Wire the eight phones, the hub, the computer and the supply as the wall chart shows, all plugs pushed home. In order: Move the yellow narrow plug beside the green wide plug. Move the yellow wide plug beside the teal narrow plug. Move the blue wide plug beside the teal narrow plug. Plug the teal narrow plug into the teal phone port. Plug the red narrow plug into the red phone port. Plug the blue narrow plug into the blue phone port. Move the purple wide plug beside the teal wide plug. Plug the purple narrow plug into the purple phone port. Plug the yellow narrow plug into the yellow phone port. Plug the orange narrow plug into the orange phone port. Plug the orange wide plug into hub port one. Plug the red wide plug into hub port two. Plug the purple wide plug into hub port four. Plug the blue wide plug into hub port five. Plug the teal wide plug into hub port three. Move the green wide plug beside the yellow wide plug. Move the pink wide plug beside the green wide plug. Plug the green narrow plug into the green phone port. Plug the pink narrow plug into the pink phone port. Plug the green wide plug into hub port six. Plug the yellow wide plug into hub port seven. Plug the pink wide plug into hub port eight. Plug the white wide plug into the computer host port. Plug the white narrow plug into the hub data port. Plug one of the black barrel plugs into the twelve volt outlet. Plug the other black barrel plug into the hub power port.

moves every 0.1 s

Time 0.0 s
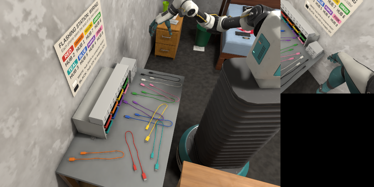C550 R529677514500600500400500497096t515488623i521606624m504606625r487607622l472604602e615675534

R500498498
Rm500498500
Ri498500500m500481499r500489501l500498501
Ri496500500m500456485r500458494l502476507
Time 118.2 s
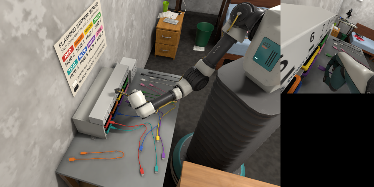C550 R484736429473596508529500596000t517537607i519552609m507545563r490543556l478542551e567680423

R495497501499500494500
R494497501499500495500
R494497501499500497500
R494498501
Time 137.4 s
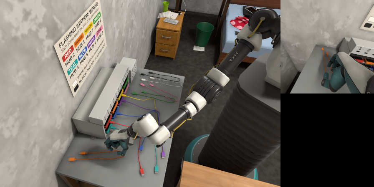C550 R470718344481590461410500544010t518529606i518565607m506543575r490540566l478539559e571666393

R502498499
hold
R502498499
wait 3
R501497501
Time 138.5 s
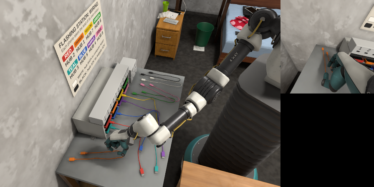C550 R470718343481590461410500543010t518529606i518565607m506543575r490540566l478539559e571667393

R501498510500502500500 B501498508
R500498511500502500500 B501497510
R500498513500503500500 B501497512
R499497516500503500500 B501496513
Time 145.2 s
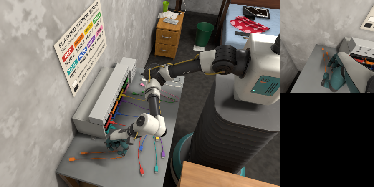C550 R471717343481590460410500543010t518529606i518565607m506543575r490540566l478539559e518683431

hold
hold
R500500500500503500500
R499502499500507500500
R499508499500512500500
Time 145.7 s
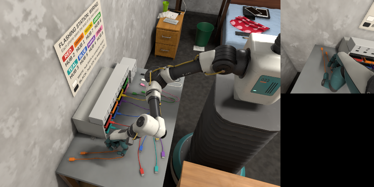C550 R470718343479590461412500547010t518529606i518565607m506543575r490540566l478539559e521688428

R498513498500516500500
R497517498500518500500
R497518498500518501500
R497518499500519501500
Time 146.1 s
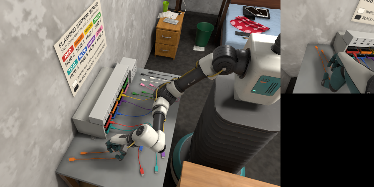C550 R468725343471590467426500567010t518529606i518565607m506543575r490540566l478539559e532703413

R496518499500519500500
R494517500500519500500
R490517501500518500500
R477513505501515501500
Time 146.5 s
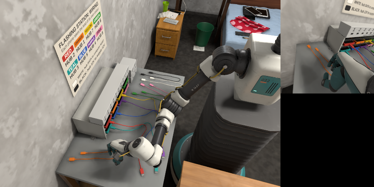C550 R465732343464590475444501583010t518529606i518565607m506543575r490540566l478539559e538707400

R463509509501511501500
R454504513500507500500
R451500514
R454497514
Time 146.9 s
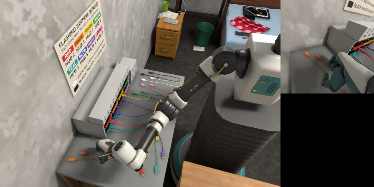C550 R446736348461590481457500590010t518529606i518565607m506543575r490540566l478539559e531700392

R461496512500501501500
R472497509
R482497505
R491497503
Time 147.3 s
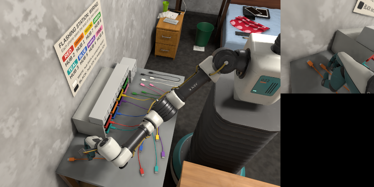C550 R433736351461590482458500591010t518529606i518565607m506543575r490540566l478539559e527693387

hold
hold
hold
hold
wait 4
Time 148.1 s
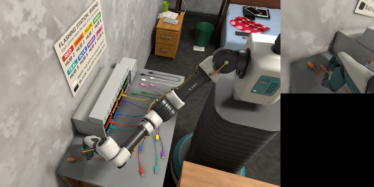C550 R432736352460590482458500591010t518529606i518565607m506543575r490540566l478539559e527693387

R501505504
R501511507499501500500
R502516507
R502515506
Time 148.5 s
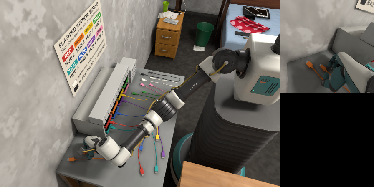C550 R432740353460590481459501591010t518529606i518565607m506543575r490540566l478539559e527694387

R502513504
R502509503
R502504501
hold
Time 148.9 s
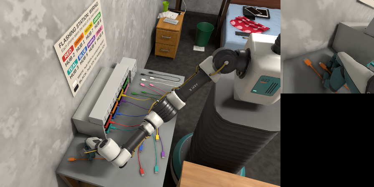C550 R432745354460590481458500591010t518529606i518565607m506543575r490540566l478539559e528694387

hold
Rt499504500i500496500
hold
R501500502i500496500
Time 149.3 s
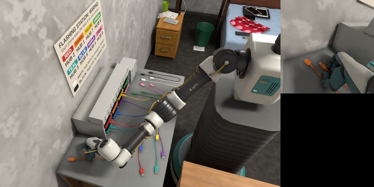C550 R432745354460590481458501591007t518531606i518562607m506543575r490540566l478539559e528694387

Rt500503500i501496500
Ri501496501
Rt499503501i500496501
R502500501t499497500i500496500
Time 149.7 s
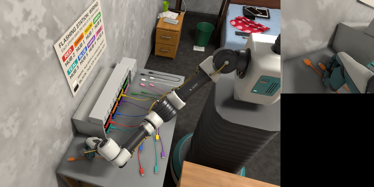C550 R432744355460590481458501591001t518534606i519557608m506543575r490540566l478539559e528694387

Ri500495500
Ri501495500
hold
Ri501496500
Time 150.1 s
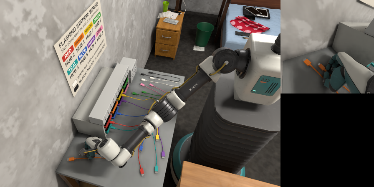C550 R432745355460590481459500591001t518532605i520552607m506543575r490540566l478539559e528694387

Ri500496499
Ri500496499
Rt501506498i501495496m500500498r500500499l501500499
Rt501514495i502489492m500500497r500500497l501500497
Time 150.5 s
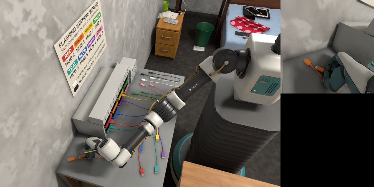C550 R432745354460590481458501591000t518533605i520549607m506543573r490540565l479539559e528694387

Rt502520490i504484487m500500497
Rt502519490m500500497r500500497l501500497
Rt502520489i504482485m500500497r500500497
Rt502520488m500500497r500500497l500500498
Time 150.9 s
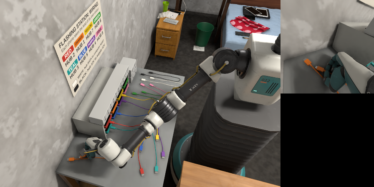C550 R432745354460590481458501591000t518535606i519549608m506543569r490540561l479539555e528694387

Ri505481484m500500497r500500497l500500498
hold
Rm500500497r500501497l500501498
hold
Rm500500497l500501498
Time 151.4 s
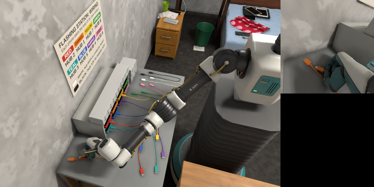C550 R432744354460590481458501591000t518535606i519549608m507543566r490541558l479540553e528694387

Rm500501498r499501499l500501499
hold
hold
R502495502m500501499r500502499l500501499
R502489502
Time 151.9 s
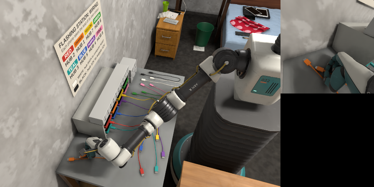C550 R432744354460590481459501591000t518535607i519549608m507545563r490543556l478542551e528694387

R505478499500498501500t502519488i504482485
R512471496500495501500t502515492i504486489m500500499r500501499
R521469492500491500500t501511494i502490492
R528470488500487500500t502513493i503488491
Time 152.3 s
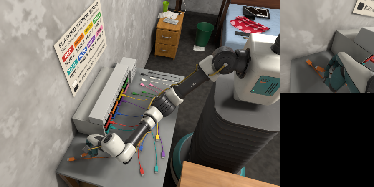C550 R436735352461590479452500588000t518535607i519549608m507545562r490544555l478542550e527697396

R532472486500485500500t502515492i503486489
R534473485500484500500t502517490i504485487
R535475485500484499500t502519489i504483486
R536476486500484499500t503520487i505482484m500500501
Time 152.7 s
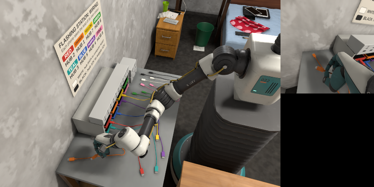C550 R450724346466590471434500575000t517535607i519549608m507545562r490544555l478542550e527698407

R537478487500484500500t503521486i505481483
R537478487500485500500
R537479486500485499500
R538479485500484499500
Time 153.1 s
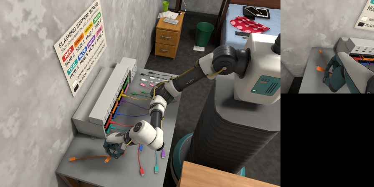C550 R468714339475590464418500557000t517535607i519549608m507545563r490544555l478542550e527699414

R538480486500485500500
R538482485500485500500
R539485484500485500500
R540487484500485500500
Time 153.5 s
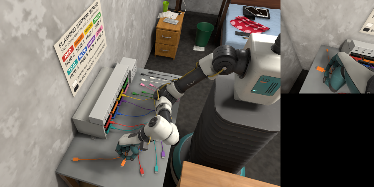C550 R482709333482590460408499540000t517535607i519549608m507545563r490544555l478542550e531702413

R540488484500485500500t502518489i504484487m500500499
R540489484500486500500t502513493i503488491
R538489485500486500500t501511494i502490492
R536490486500487499500
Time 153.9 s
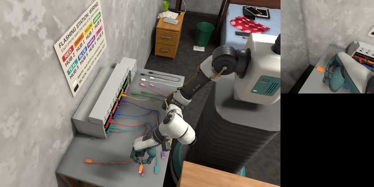C550 R500704326492590457402499517000t517535607i520549608m507545562r490544555l478542550e542711405

R527492489500490499500
R519494492499494500500
R510496496499497500500
hold
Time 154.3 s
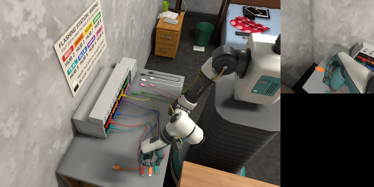C550 R507702323496590456400500509000t517535607i520549608m507545562r490544555l478542550e549714399

hold
hold
hold
hold
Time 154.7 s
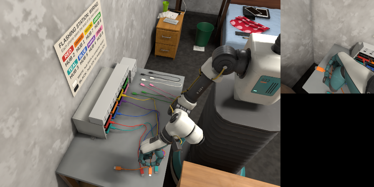C550 R507702323496590456400500509000t517535607i520549608m507545562r490544555l478542550e549714399

hold
R502493500e498495502
R501487501e499489502
R501484500e500485502
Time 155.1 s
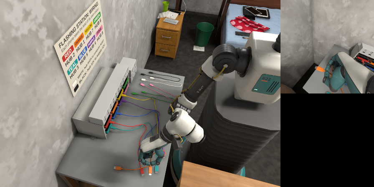C550 R507699323496589456400500510000t517535607i520549608m507545562r490544555l478542550e549712399

R502490501e500489503
R502497500
hold
hold
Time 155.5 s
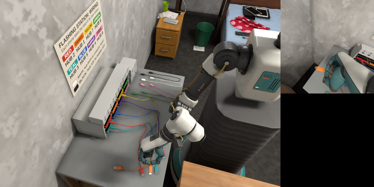C550 R507698323496590456400500510000t517535607i520549608m507545562r490544555l478542550e550710399

R501497500
hold
hold
hold
B500501497
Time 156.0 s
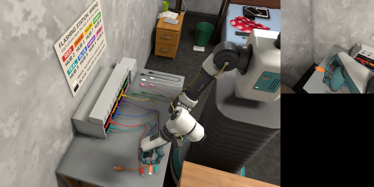C550 R507698323496590456400500509000t517535607i520549608m507545562r490544555l478542550e549710399

B499504488
B498508474
B497512459
B496515447
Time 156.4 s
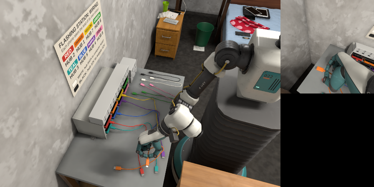C550 R504698333493590456401500517000t517535607i520549608m507545562r490544555l478542550e553710405

B495518438
B495520432
B496522428
B496522429
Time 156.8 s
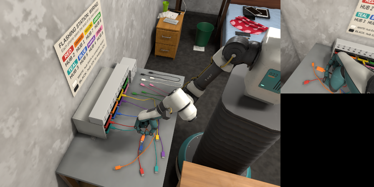C550 R501698356485590458406500534000t517535607i520549608m507545562r490544555l478542550e563710421

B495520432
B496518439
B497515450
B497511462
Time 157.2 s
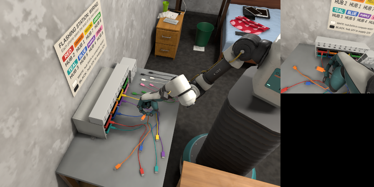C550 R503698384477589462415500553000t517535607i520549608m507545562r490544555l478542550e575709433

R500499499501500500500 B498507475
hold
hold
hold
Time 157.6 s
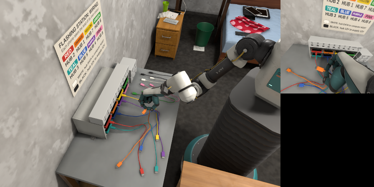C550 R504698390475590464418500557000t517535607i520549608m507545562r490544555l478542550e578709435

hold
hold
hold
hold
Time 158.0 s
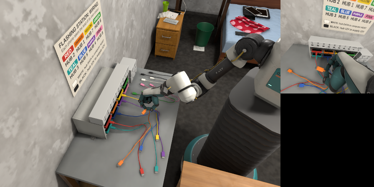C550 R504698389475590464418500557000t517535607i520549608m507545562r490544555l478542550e578710435

hold
hold
hold
hold
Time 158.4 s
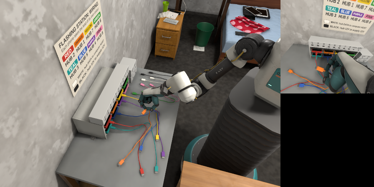C550 R504698389475590464418500557000t517535607i520549608m507545562r490544555l478542550e578710435

hold
hold
hold
hold
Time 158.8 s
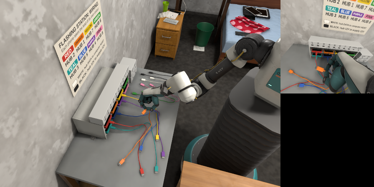C550 R504698389475590464418500557000t517535607i520549608m507545562r490544555l478542550e578710435

hold
hold
hold
hold
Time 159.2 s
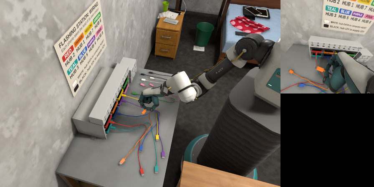C550 R504698389475590464418500557000t517535607i520549608m507545562r490544555l478542550e578710435

hold
hold
hold
hold
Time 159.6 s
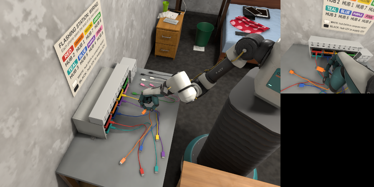C550 R504698389475590464418500557000t517535607i520549608m507545562r490544555l478542550e578710435

hold
hold
hold
hold
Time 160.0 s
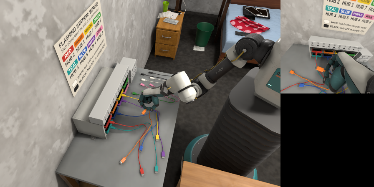C550 R504698389475590464418500557000t517535607i520549608m507545562r490544555l478542550e578710435

hold
hold
hold
hold
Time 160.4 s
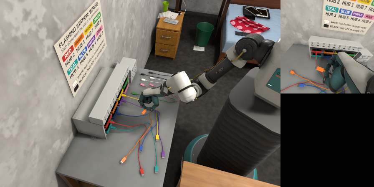C550 R504698389475590464418500557000t517535607i520549608m507545562r490544555l478542550e578710435

hold
hold
hold
R501495500
R501488500e499489503
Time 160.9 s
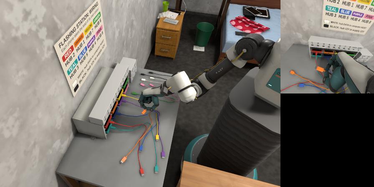C550 R504698389475590464418500557000t517535607i520549608m507545562r490544555l478542550e578709435

R501480499e501480502
R502473499e502474501
R502471500e500474501
R502473500e499475502
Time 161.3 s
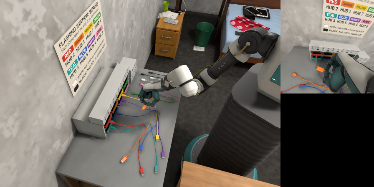C550 R504687389475590464418500557000t517535607i520549608m507545562r490544555l478542550e578700434

R501476500e500476502
R501479499e501478503
R501479499e502478503
R501479499e502478503
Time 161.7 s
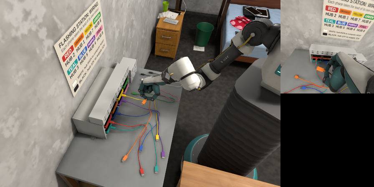C550 R504678389475590464418500557000t517535607i520549608m507545562r490544555l478542550e579691433

R501480499e502478504
R501486499e504482505
hold
hold
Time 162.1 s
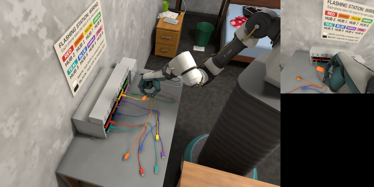C550 R504672389475590464418500557000t517535607i520549608m507545562r490544555l478542550e580683434

hold
hold
hold
hold
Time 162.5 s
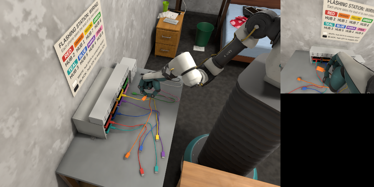C550 R504673389475590464418500557000t517535607i520549608m507545562r490544555l478542550e580684434

hold
B501499499
B505492497
B513482495
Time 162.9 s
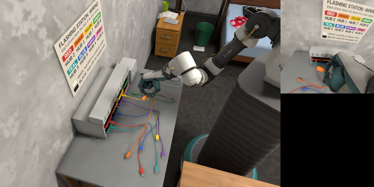C550 R503672390474590464418500557000t517535607i520549608m507545562r490544555l478542550e579684434

R497501501 B517476493
B515478493
B508489497
hold
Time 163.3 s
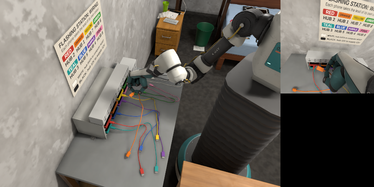C550 R490675395475590464419501558000t517535607i520549608m507545562r490544555l478542550e569684438

hold
hold
hold
hold
